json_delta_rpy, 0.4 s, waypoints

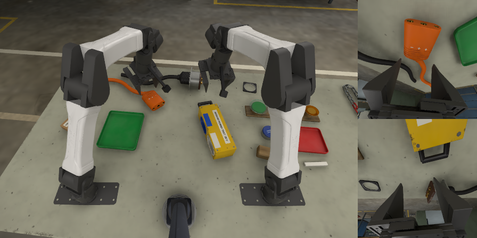R 458 -148 77, 23 4 -97, -18 98 0, 75. L 469 135 63, 20 22 -96, -61 79 5, 75. Camera -88 0 635, 58 0 -82, 1 -100 0

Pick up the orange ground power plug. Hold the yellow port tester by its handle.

{"right": {"position": {"x": -54.7, "y": 35.3, "z": -4.4}, "rotation": {"roll": -0.9, "pitch": 4.6, "yaw": 2.4}}, "left": {"position": {"x": -9.9, "y": -6.3, "z": -1.2}, "rotation": {"roll": -3.5, "pitch": 0.6, "yaw": 0.6}}}
